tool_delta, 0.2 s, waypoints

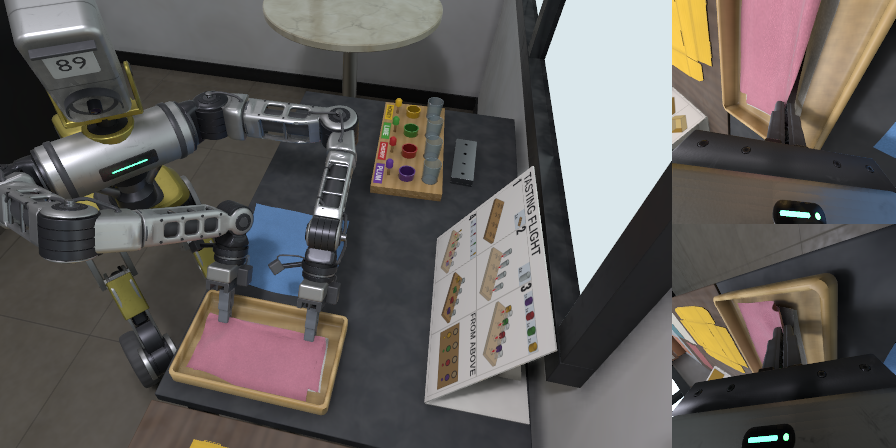R -218 850 532, -12 83 -55, 19 56 80, 2. L -40 849 490, -13 82 -55, 19 57 80, 2. Base. Camera 1665, 1 73 68, 100 -1 0

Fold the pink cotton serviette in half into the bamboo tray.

R500504500501500500498 L499504500501500500498 B500500500
